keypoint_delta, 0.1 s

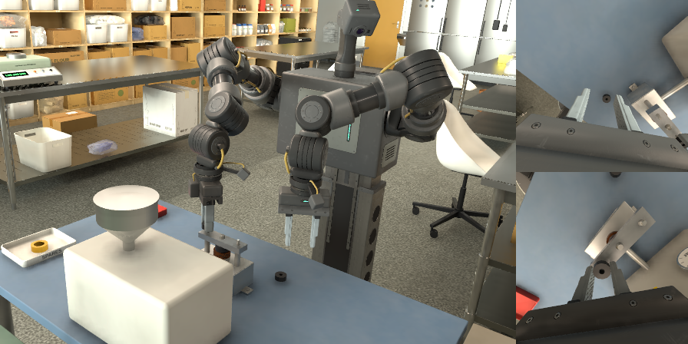R -96 535 1075, 0 100 0, 29 0 -96, 28. L 123 518 979, 0 100 0, -100 0 5, 44. Base. Camera 1516, 2 34 94, 100 -5 0

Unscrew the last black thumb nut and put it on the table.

R500499499490500484512499517 L500500500496501500505501500 B500500500
